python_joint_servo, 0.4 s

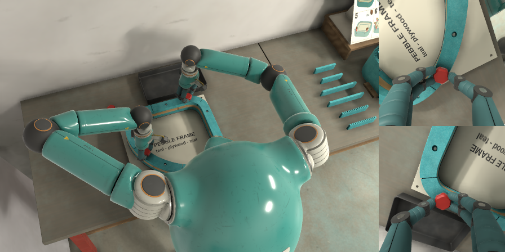R joints 79 31 -57 83 -107 98 125, 499 -46 97, 0 1 -100, -48 88 0, 22, tips 0 -20 145, 12 19 146, -12 20 147. L joints 98 71 -96 137 -96 68 -126, 309 184 98, 0 -1 -100, -84 55 0, 22, tips 0 20 145, 12 -19 146, -12 -19 146. Torso joints 474. Base. Camera -313 289 1325, 47 -20 -86, -33 -94 4
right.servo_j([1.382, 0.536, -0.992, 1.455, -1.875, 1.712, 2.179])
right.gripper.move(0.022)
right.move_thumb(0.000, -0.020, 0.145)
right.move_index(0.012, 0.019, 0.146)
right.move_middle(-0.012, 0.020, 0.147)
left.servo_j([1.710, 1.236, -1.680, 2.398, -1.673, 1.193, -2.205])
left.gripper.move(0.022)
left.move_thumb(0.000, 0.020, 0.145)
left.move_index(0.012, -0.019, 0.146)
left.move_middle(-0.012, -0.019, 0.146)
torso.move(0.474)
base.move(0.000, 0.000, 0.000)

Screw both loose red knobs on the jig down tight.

right.servo_j([1.343, 0.511, -0.935, 1.461, -1.930, 1.761, 2.882])
right.gripper.move(0.007)
right.move_thumb(0.000, 0.001, 0.136)
right.move_index(0.012, 0.003, 0.141)
right.move_middle(-0.012, 0.003, 0.141)
left.servo_j([1.728, 1.235, -1.705, 2.393, -1.666, 1.179, -2.933])
left.gripper.move(0.007)
left.move_thumb(0.000, -0.001, 0.136)
left.move_index(0.012, -0.003, 0.140)
left.move_middle(-0.012, -0.002, 0.140)
